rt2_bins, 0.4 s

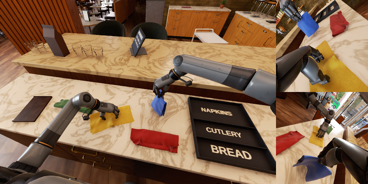R 586 -22 165, -1 -2 -100, -18 98 -1, 0, tips 16 40 124, 24 53 126, 6 52 125, -13 48 121. L 468 268 17, 1 1 -100, -47 88 0, 59, tips 17 -9 124, 27 -83 125, 6 -85 125, -16 -83 121. Base. Head 12 46. Camera 128 17 645, 68 14 -72, 20 -98 0

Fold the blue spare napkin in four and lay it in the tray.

0 128 128 128 128 128 128 255 128 128 128 128 128 128 128 128 128 128 128 128 128 128 128 128 128 128 110 128 122 128 128 131 128 128 130 128 128 130 128 128 128 128 128 128
